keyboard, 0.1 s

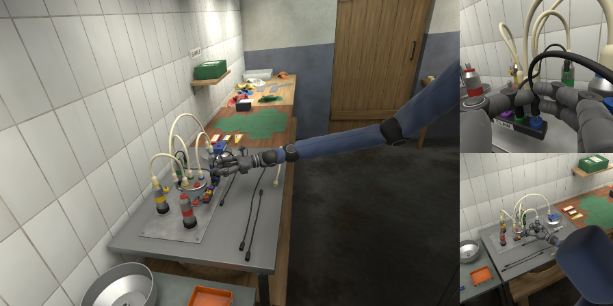R -143 577 954, -99 1 -16, -16 13 98, 2, tips 0 -16 159, 15 4 161, -15 14 161. Base. Camera 701, -5 47 88, 99 12 0

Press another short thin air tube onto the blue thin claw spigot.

> f2 x2
